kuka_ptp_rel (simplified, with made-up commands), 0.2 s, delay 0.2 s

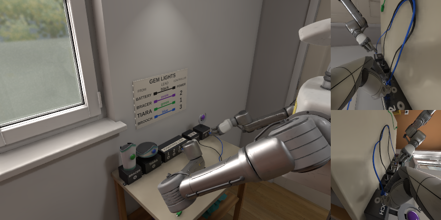R joints 7 65 -42 92 -28 14 13, 592 -380 56, 81 -5 -59, 6 100 0, 2, tips 16 38 134, 17 61 136, 7 49 68, -11 47 60. L joints 46 24 -81 88 -7 -24 -1, 630 -115 55, 79 -16 -59, 20 98 0, 1, tips 17 -38 134, 18 -61 136, 7 -49 67, -11 -47 60. Torso joints 803. Base. Camera 68 752 777, 58 -71 -41, -78 -63 -1

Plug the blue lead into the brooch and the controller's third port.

R: PTP_REL {A1 0.88, A2 -1.25, A3 -0.70, A4 -2.25, A5 0.13, A6 0.75, A7 -0.42}
R: GRIP(0.0)
L: PTP_REL {A1 -0.78, A2 -0.96, A3 0.52, A4 -2.50, A5 -0.18, A6 1.61, A7 -0.14}
L: GRIP(0.0)
